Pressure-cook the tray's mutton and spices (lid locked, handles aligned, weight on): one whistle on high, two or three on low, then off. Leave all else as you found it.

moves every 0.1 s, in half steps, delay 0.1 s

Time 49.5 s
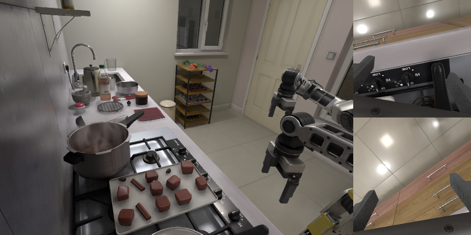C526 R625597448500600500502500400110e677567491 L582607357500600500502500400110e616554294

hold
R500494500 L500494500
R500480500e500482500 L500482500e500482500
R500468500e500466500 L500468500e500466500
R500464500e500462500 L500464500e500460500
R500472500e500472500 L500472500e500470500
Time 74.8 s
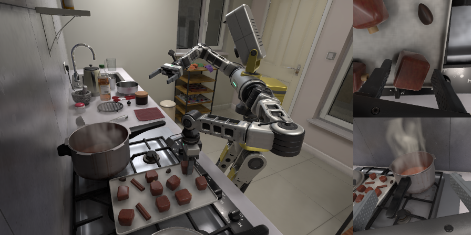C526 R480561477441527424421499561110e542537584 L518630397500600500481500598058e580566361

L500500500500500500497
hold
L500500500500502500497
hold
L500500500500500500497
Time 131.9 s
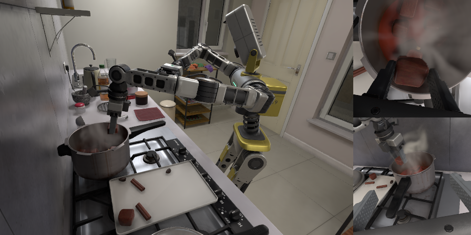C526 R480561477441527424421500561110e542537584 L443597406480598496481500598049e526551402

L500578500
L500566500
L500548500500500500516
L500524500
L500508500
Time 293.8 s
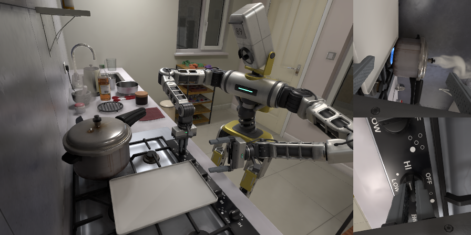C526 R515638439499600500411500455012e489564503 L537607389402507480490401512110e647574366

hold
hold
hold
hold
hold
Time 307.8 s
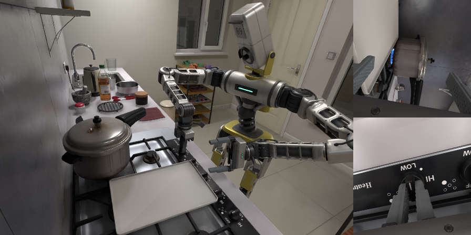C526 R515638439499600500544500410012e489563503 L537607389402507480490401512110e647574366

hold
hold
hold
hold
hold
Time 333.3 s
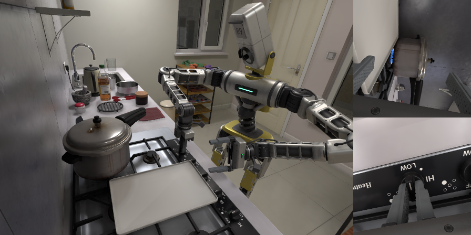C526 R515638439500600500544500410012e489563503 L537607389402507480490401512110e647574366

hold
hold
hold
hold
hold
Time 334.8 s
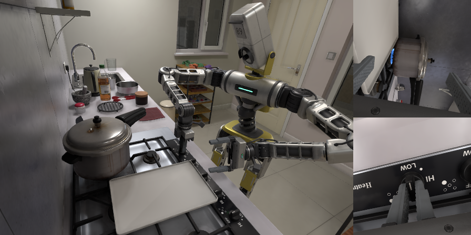C526 R515638439500600500544500410012e489563503 L537607389402507480490401512110e647574366

hold
hold
hold
hold
hold
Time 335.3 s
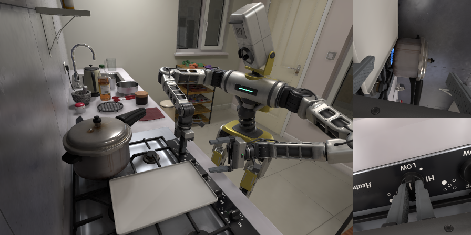C526 R515638439500600500544500410012e489563503 L537607389402507480490401512110e647574366

hold
hold
hold
hold
hold
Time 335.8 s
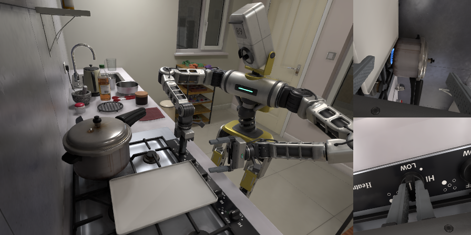C526 R515638439500600500544500410012e489563503 L537607389402507480490401512110e647574366

hold
hold
hold
hold
hold
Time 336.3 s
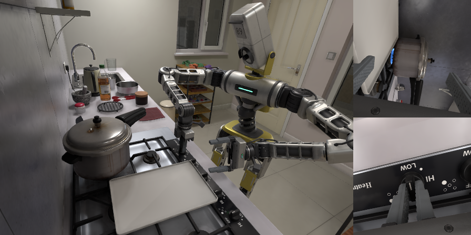C526 R515638439500600500544500410012e489563503 L537607389402507480490401512110e647574366

hold
hold
hold
hold
hold
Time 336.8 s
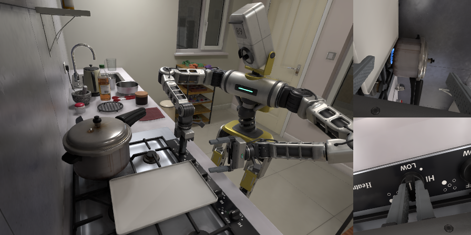C526 R515638439500600500544500410012e489563503 L537607389402507480490401512110e647574366

hold
hold
hold
hold
hold
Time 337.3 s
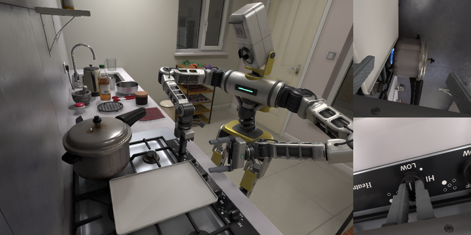C526 R515638439500600500544500410012e489563503 L537607389402507480490401512110e647574366

hold
hold
hold
hold
hold
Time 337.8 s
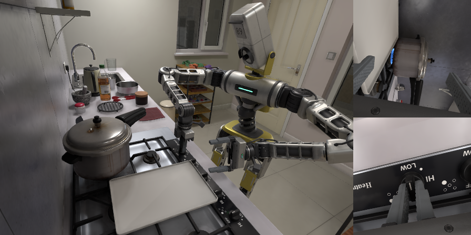C526 R515638439500600500544500410012e489563503 L537607389402507480490401512110e647574366

hold
hold
hold
hold
hold
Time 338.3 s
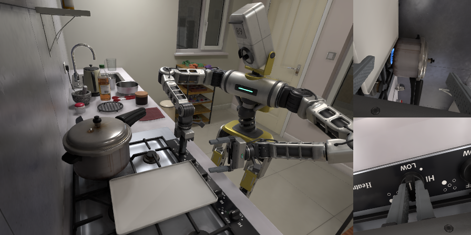C526 R515638439500600500544500410012e489563503 L537607389402507480490401512110e647574366

hold
hold
hold
hold
hold
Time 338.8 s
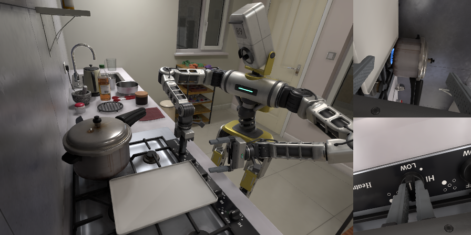C526 R515638439500600500544500410012e489563503 L537607389402507480490401512110e647574366

hold
hold
hold
hold
hold
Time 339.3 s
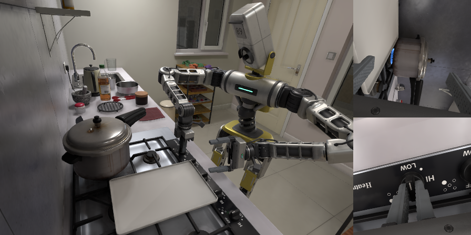C526 R515638439500600500544500410012e489563503 L537607389402507480490401512110e647574366

hold
hold
hold
hold
hold
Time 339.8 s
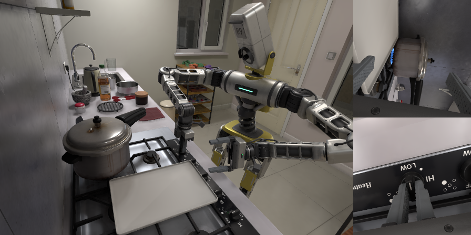C526 R515638439500600500544500410012e489563503 L537607389402507480490401512110e647574366

hold
hold
hold
hold
hold
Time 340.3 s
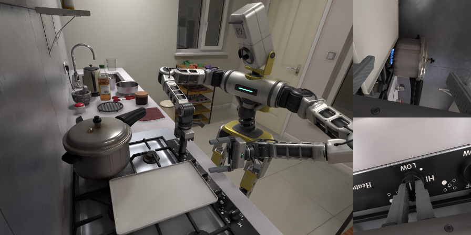C526 R515638439500600500544500410012e489563503 L537607389402507480490401512110e647574366

hold
hold
hold
hold
hold
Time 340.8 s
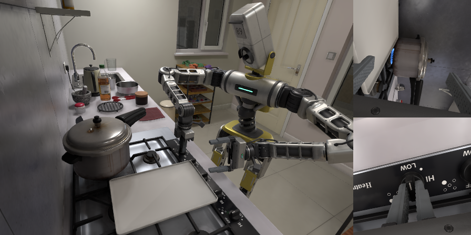C526 R515638439500600500544500410012e489563503 L537607389402507480490401512110e647574366

hold
hold
hold
hold
hold
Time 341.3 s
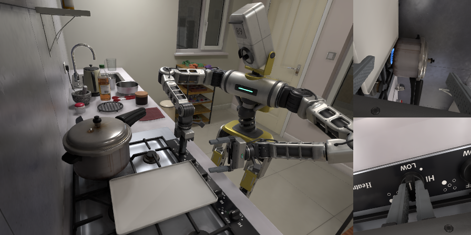C526 R515638439500600500544500410012e489563503 L537607389402507480490401512110e647574366

hold
hold
hold
hold
hold
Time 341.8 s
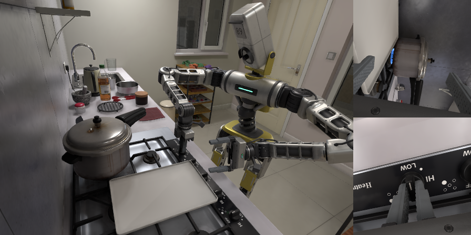C526 R515638439500600500544500410012e489563503 L537607389402507480490401512110e647574366

hold
hold
hold
hold
hold
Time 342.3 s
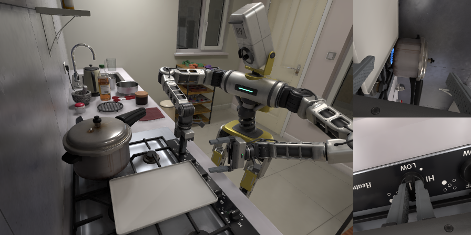C526 R515638439500600500544500410012e489563503 L537607389402507480490401512110e647574366

hold
hold
hold
hold
hold
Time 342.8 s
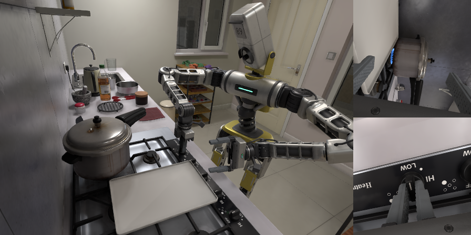C526 R515638439500600500544500410012e489563503 L537607389402507480490401512110e647574366

hold
hold
hold
hold
hold
